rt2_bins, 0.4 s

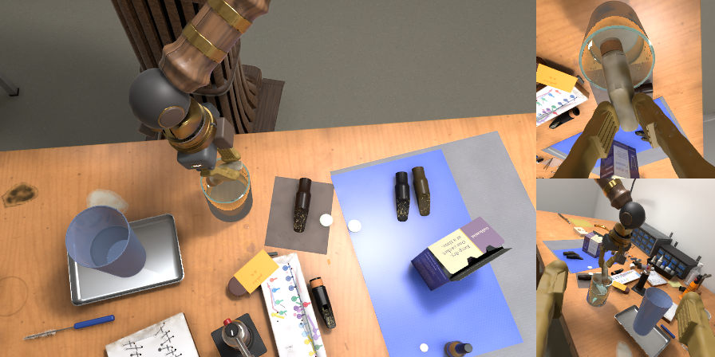R 382 -113 1258, 38 92 -11, 93 -37 5, 100. L 502 257 1062, -5 31 -95, -99 -16 0, 15. Camera 787 382 1774, -36 -8 -93, -19 98 -1

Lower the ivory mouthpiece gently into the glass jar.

0 128 128 128 128 128 128 0 127 128 95 128 128 128 231
